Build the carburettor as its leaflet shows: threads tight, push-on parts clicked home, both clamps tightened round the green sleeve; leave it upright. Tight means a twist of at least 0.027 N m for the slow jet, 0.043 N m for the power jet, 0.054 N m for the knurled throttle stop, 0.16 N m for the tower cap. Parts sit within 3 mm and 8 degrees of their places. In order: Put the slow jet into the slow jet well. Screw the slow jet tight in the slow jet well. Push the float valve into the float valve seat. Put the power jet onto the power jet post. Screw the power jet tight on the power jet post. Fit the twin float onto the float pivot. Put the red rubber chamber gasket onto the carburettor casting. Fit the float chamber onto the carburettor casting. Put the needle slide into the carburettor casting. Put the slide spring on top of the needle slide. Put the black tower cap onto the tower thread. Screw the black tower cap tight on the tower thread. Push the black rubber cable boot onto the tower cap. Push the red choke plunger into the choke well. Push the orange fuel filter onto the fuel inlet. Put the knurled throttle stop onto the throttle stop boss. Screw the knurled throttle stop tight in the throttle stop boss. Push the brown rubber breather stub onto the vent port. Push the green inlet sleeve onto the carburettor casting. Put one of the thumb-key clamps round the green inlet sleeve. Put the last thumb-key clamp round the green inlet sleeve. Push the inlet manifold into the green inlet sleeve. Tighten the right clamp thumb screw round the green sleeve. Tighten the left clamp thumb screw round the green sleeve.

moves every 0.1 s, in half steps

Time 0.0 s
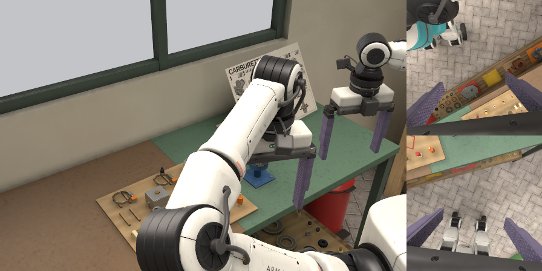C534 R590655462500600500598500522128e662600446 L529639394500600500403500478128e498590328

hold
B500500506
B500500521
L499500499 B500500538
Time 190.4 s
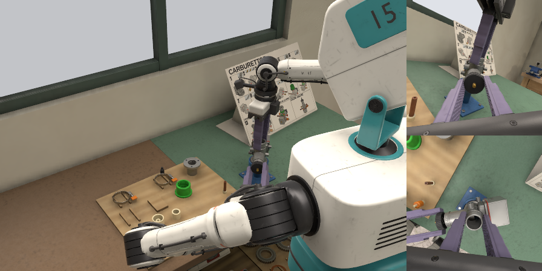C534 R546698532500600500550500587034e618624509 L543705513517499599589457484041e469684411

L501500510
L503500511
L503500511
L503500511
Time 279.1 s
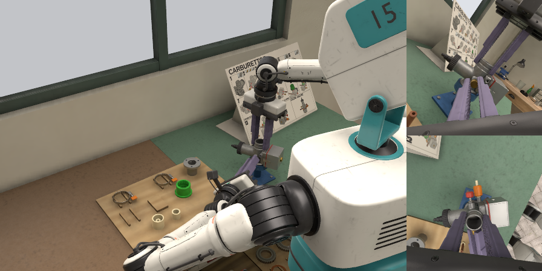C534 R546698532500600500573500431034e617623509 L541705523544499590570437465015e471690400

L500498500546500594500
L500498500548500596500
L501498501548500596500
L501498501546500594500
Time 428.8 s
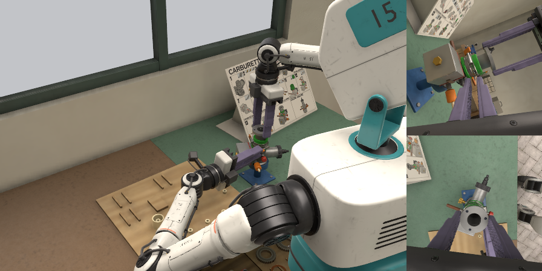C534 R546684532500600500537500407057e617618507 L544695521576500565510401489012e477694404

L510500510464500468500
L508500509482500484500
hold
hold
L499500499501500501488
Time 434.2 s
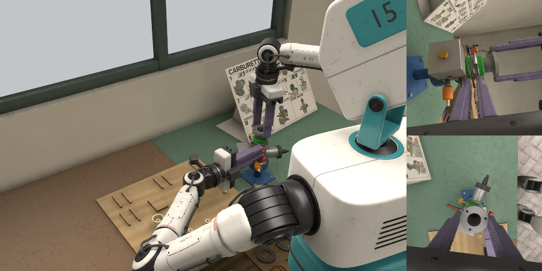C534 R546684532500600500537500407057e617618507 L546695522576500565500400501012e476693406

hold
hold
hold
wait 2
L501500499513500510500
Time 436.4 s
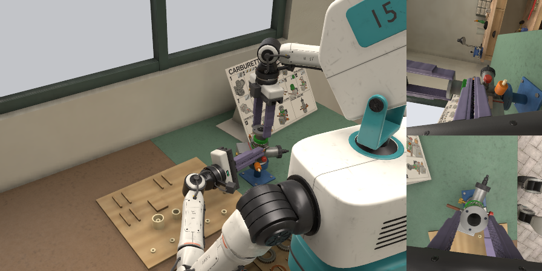C534 R546684532500600500537500407057e617618507 L546696521576499565516597482003e496708404

L499498504538500533510
L499498504517500517509
hold
L497498503500498500500
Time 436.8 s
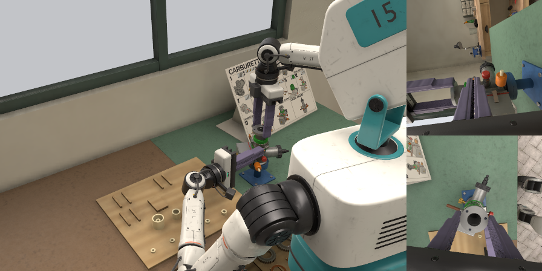C534 R546684532500600500537500407057e617618507 L546696522577501564500600499003e496708404

hold
hold
L500500500499500499500
L496500496487500490500
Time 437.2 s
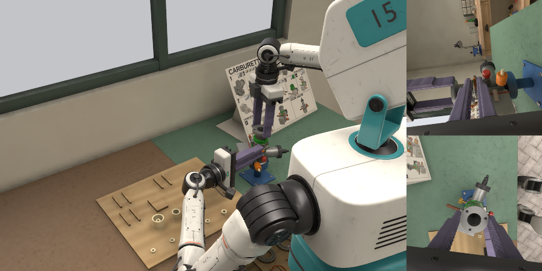C534 R546684532500600500537500407057e617618507 L545695522576500565502600498012e496708404

L490500493472500477500
L492500494450500457500
L497500497430500439500
L500500500422500433500
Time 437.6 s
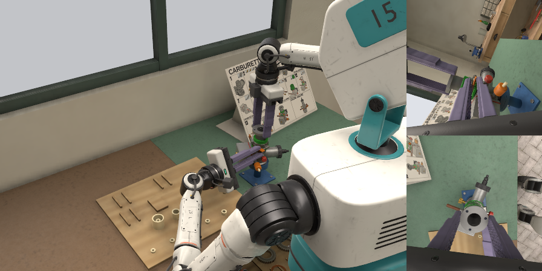C534 R546684532500600500537500407057e617618507 L544695521576500565536583458012e493707403

L500500500418500432500
L500500500418500432500
L500500500419500431500
L499500501419500431500
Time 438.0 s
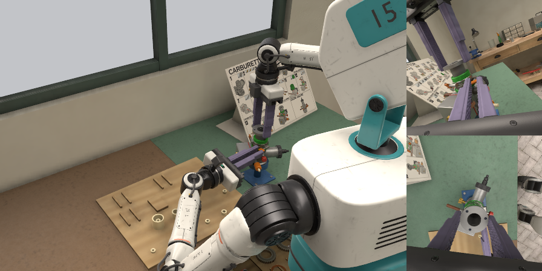C534 R546684532500600500537500407057e617618507 L544695521576500565564516425012e488704403

L500502500419500431500
L499502499419500433500
L501502499419500433500
L504508496418502432500
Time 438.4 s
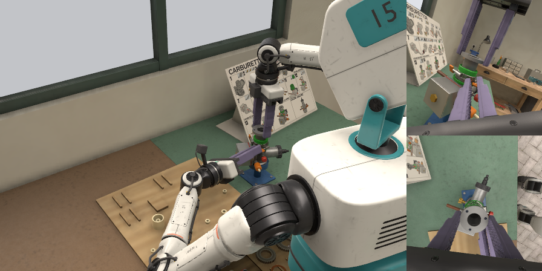C534 R546684531500600500537500407057e617618507 L544695521576500565552440439012e482699403

L507512490417504430500
R499500501501502501500 L497500500418500432500
L501500501422500436500
L504500504442500451500
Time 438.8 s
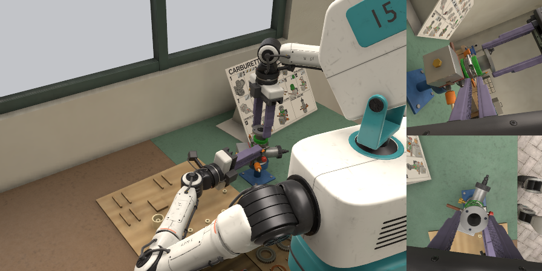C534 R546684531500600500537500407057e617618508 L544695521576500565510401488011e477694404

L510504504462500470489
L508504506480500485500
hold
hold
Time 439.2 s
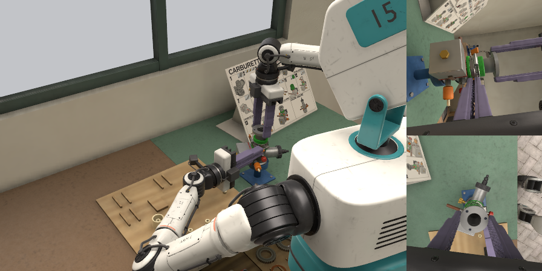C534 R546684532500600500536500407057e617618508 L545696522576500565500400501003e476693405

hold
hold
L500500500513500510500
L500500500528500523500
L500500500552500542500
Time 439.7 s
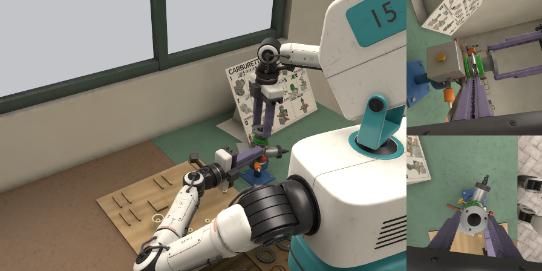C534 R546684532500600500536500407057e617618508 L545696522576501565509401491003e476694405

L500500500570500558500
L500500500577500565500
L500500500578500567500
L500500500579500565500
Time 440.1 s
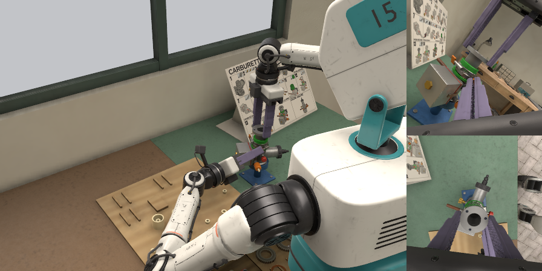C534 R546684532500600500536500407057e617618508 L545695522576500565550435442003e482699404

L500500500575500564500
L500500500558500549500
L499502501538500530510
L499502501517500514509
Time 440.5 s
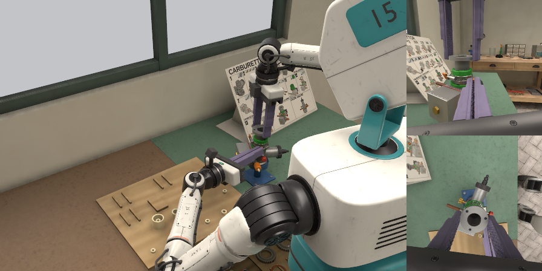C534 R546684532500600500536500407057e617618508 L545695522576500565564488424003e486702404

L499502501504500504500
L501500501
hold
L501494501
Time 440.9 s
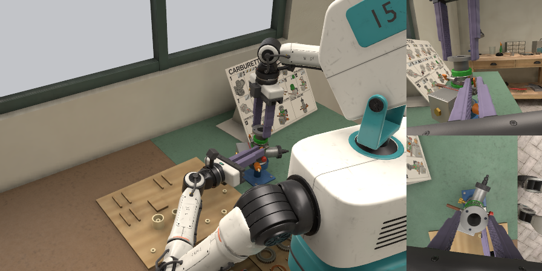C534 R546684532500600500536500407057e617618508 L545696522576500565564491424012e486702404

L500490503
L500488503
L500490500
L500494500
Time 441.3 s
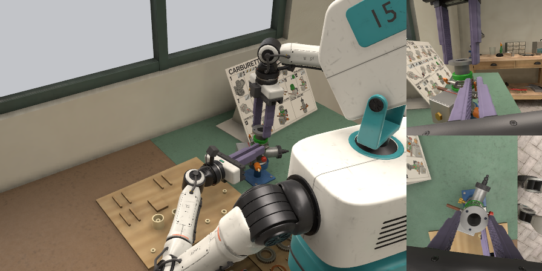C534 R546684532500600500536500407057e617618508 L545693522576500565565491424012e485702404

hold
hold
L500500500500500500488
hold
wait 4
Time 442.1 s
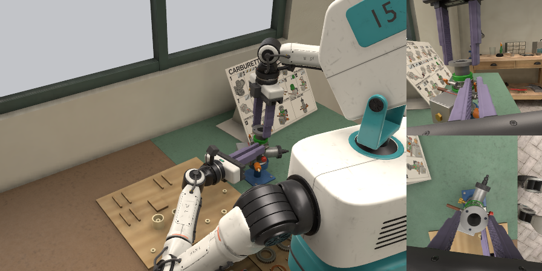C534 R546684532500600500536500407057e617618508 L545693522576500565565491424006e485701404

hold
hold
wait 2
R500500500500492500500
R500500500500482500500
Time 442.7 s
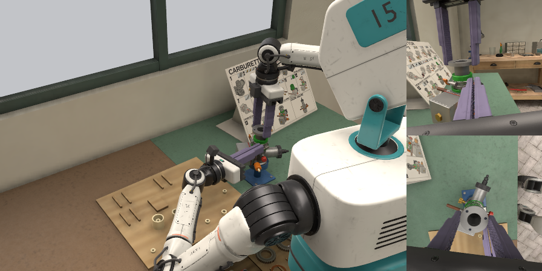C534 R546684532500600500538500408057e617618508 L546693522576500565564491424003e485701404

R500500500500472500500
R500500500500466500500
R500500500500464500500
R500500500501464501500
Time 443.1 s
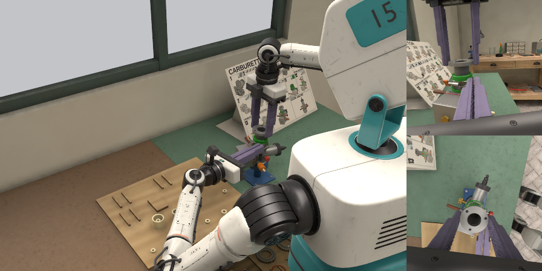C534 R546684532500600500559500419057e617619508 L545693522576500565564491424003e485701404

R500500500501464501500
R500500500501466499500
R499500501501470499500
R500500500500478500500
